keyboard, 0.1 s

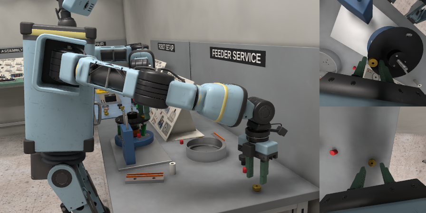R 265 445 827, -1 100 -1, 50 0 -86, 41. L -91 347 1243, 0 100 1, -57 -1 82, 35. Base. Camera 494, -2 24 97, 100 6 0

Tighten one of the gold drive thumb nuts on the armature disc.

L> q10
